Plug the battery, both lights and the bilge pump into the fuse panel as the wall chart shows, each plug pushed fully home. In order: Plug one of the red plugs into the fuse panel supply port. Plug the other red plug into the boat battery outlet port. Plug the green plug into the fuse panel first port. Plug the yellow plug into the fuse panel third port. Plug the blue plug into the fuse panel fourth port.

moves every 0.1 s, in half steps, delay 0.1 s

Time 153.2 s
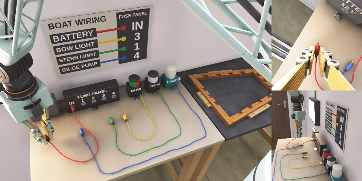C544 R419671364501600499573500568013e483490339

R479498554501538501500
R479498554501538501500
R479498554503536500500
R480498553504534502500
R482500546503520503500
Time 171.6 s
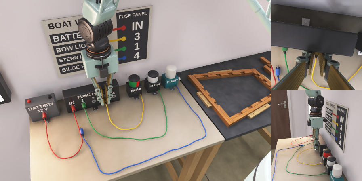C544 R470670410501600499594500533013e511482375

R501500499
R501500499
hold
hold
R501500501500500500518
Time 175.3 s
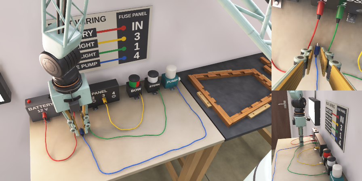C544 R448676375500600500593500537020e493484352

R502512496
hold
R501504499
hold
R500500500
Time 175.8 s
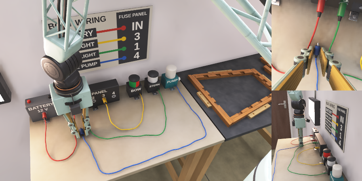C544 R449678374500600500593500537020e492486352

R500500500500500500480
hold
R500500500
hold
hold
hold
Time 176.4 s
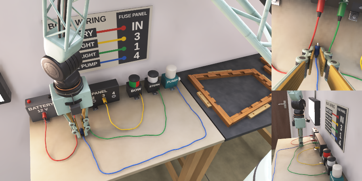C544 R449678374500600500593500537013e492486352

hold
hold
R505480503
R511456506
R518434514
R524430524
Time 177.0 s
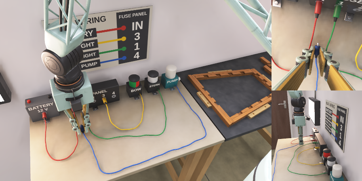C544 R450672375499600500593501537013e495482351

R546456545499502499500
R567486563499504499500
R580506574499504499500
R581506572500504497500
R580508571
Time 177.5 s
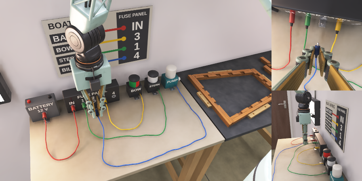C544 R466665390499600499594502535013e508474360

R576510569503502497500
R562516566503502497500
R542520559
R517522546
R500518533
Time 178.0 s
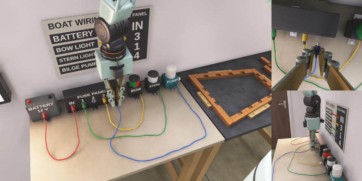C544 R482668406499600499594502533013e518475375

R492510518
hold
hold
hold
hold
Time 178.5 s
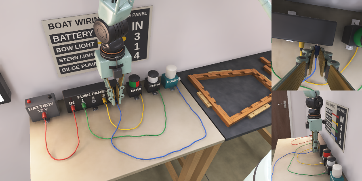C544 R482670410500600500594500534013e517478377

R498500504
R498500510
R497500511
R495500510
R497500511
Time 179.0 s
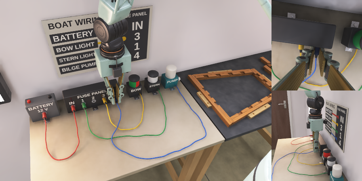C544 R481670412500600500594500534013e517478378

R495500512
R494500514
R493500517
R493500519
R493500519
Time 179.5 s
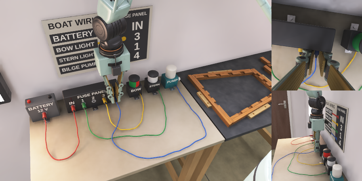C544 R480670414500600499594500534013e517479379

hold
hold
R497500505
R501500499
R501500499
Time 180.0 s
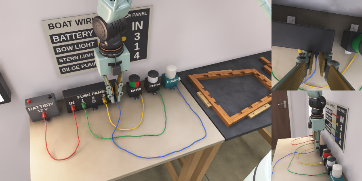C544 R480670414500600500594500534013e517479379

R501500499
R501500499499502499500
hold
R501500499500500500518
R501500501
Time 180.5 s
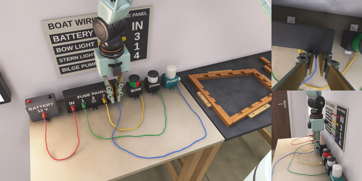C544 R480670414500600501594500533013e517479379

hold
R500500503
hold
hold
hold
R503478492
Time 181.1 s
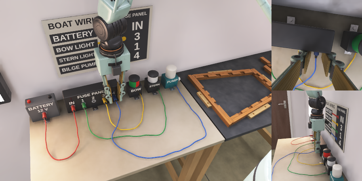C544 R480670414500600500594500533031e518479379

R507454483
R512440468
R513448461
R510470472
R503490492
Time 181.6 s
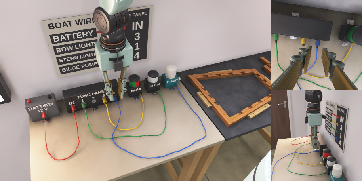C544 R483660408499600500594501533031e522469372

hold
R500500500
hold
hold
R485488481503500500540
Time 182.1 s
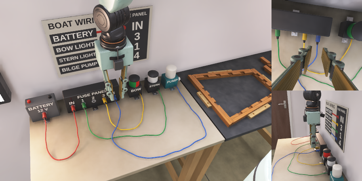C544 R483658407500600500594500533031e523468371

R471474459504500502540
R461462438506500500540
R457460434506500500540
R453458429505500503540
R454458431504500502540
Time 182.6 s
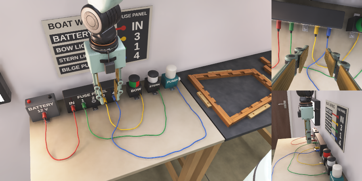C544 R475651396499600504594500533057e521462358

R456460432504500502540
R457462437503500503540
R466468447503500503540
R474476462501500501540
R484488479499500501540
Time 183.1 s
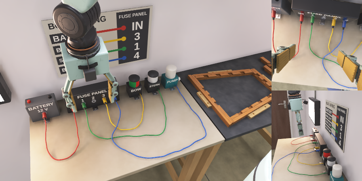C544 R464640378497599510595499533129e520455341

R495496494497500500533
hold
hold
hold
hold
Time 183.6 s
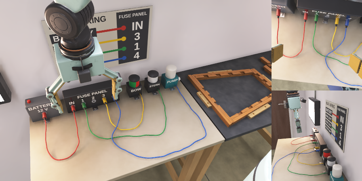C544 R461639376497599510594499533176e519454339

hold
hold
hold
hold
hold
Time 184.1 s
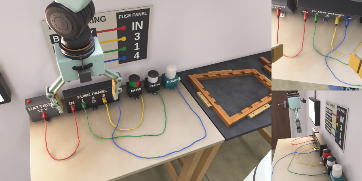C544 R461639376497600509595500533176e520454339

hold
hold
hold
hold
hold
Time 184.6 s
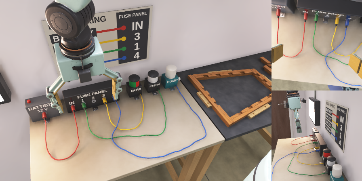C544 R462639376497600509595500533176e520454339

done
